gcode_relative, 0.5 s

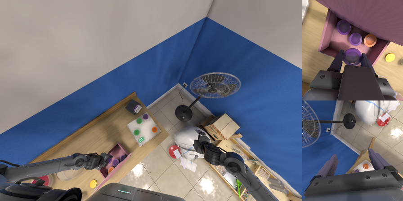R 317 -290 306, 42 0 -91, -91 0 -42, 94. L 54 324 131, -5 -13 -99, -94 34 1, 54. Base. Head 10 66. Camera 219 10 1046, 40 7 -91, 18 -98 0

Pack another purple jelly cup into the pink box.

T2 G91 G1 X-37.4 Y32.6 Z-5.1 A-0.1 B0.0 C-12.3 S50.9
